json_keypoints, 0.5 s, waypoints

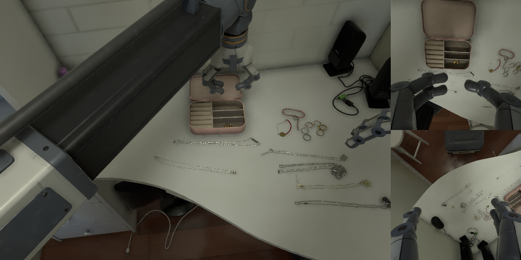R 658 -131 303, 0 0 -100, 0 100 0, 126, tips 0 -75 146, 12 74 147, -12 74 147. L 734 224 164, 1 0 -100, 64 -77 1, 27, tips 0 23 130, 12 -21 130, -12 -22 130. Camera 344 -22 653, 41 40 -82, 63 -77 -6
{"right": {"points": [657.9, -130.6, 423.3, 657.7, -203.7, 303.3, 657.6, -57.6, 303.2], "thumb": [0.0, -74.9, 145.6], "index": [11.5, 73.6, 146.7], "middle": [-11.5, 73.6, 146.7]}, "left": {"points": [732.9, 224.4, 283.8, 748.8, 206.1, 163.9, 718.9, 242.4, 163.6], "thumb": [0.0, 22.8, 129.8], "index": [11.5, -21.0, 130.5], "middle": [-11.5, -21.6, 130.5]}}

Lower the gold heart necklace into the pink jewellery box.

{"done": true}
